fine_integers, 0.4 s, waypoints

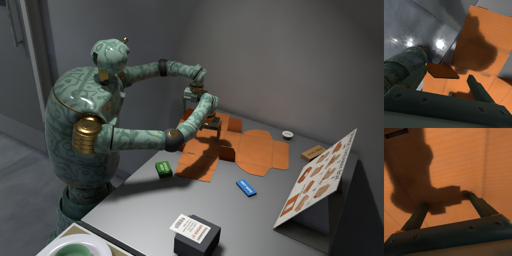R 563 111 16, 4 17 -98, -98 22 0, 99. L 501 242 75, -1 0 -100, 98 -22 -1, 96. Base. Camera 446 -1323 980, 3 84 -54, 100 1 6
56297,11068,1615,-18771,23384,1630,9932,50106,24188,7501,-24448,-19605,125,9627,0,0,0

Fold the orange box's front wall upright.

56284,11098,-185,-18731,23386,1448,9982,55113,23221,9501,-24452,-19687,-16,9406,18,-18,3
